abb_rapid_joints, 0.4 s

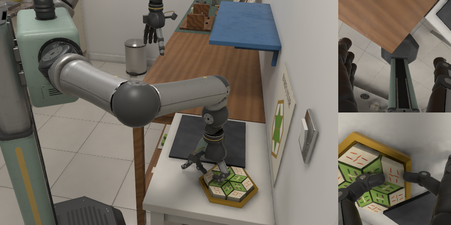R joints 116 73 -126 105 -78 3 5, 452 -466 31, 1 -1 -100, -42 91 -1, 26, tips 0 -24 129, 23 89 140, 0 20 130, -23 89 139. L joints 141 23 -117 108 -72 42 -100, 473 107 272, 0 0 -100, 0 -100 0, 126, tips 0 76 145, 23 -74 147, 0 -74 147, -23 -74 147. Torso joints 687. Base. Camera 34 -1141 741, 32 79 -52, 93 -37 2
T_ROB_R: MoveAbsJ [116.3,73.5,-125.9,105.0,-77.9,3.3,5.1], vmax, fine, tool0;
T_ROB_R: g_MoveTo 25.6;
T_ROB_R: Set_thumb [0.0,-23.6,128.6];
T_ROB_R: Set_index [23.0,89.5,139.6];
T_ROB_R: Set_middle [0.0,19.7,130.5];
T_ROB_R: Set_ring [-23.0,88.6,139.5];
T_ROB_L: MoveAbsJ [140.7,23.3,-117.2,107.7,-71.7,42.1,-100.0], vmax, fine, tool0;
T_ROB_L: g_MoveTo 126.1;
T_ROB_L: Set_thumb [0.0,75.7,144.9];
T_ROB_L: Set_index [23.0,-74.0,146.6];
T_ROB_L: Set_middle [0.0,-74.0,146.6];
T_ROB_L: Set_ring [-23.0,-74.0,146.6];
Set_torso [687.4];
Set_base [0.0,0.0,0.0];

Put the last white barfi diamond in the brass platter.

T_ROB_R: MoveAbsJ [115.7,73.5,-126.0,105.1,-77.3,2.9,5.2], vmax, fine, tool0;
T_ROB_R: g_MoveTo 27.5;
T_ROB_R: Set_thumb [0.0,-24.6,128.7];
T_ROB_R: Set_index [23.0,90.5,139.6];
T_ROB_R: Set_middle [0.0,20.7,130.5];
T_ROB_R: Set_ring [-23.0,88.7,139.4];
Set_base [0.0,-0.1,0.0];
